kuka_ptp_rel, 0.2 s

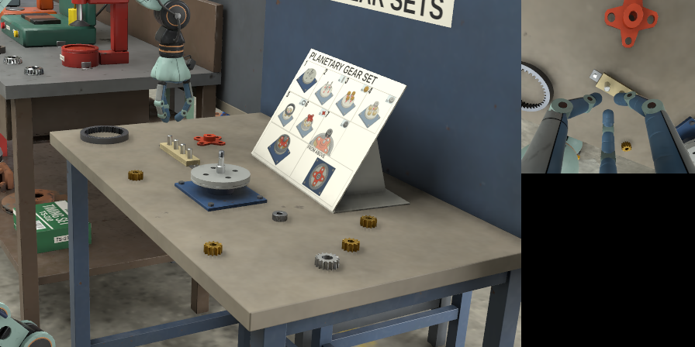R joints 22 25 96 5 50 81, 458 -189 91, 0 0 -100, -27 -96 0, 21, tips 0 -19 147, 16 9 146, -16 9 146. Torso joints 226. Base. Camera -891 -1692 619, 71 63 -32, 67 -74 5

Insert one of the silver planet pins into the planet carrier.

PTP_REL {A1 -0.37, A2 2.32, A3 0.94, A4 0.18, A5 -3.31, A6 0.05}
GRIP(22.2)
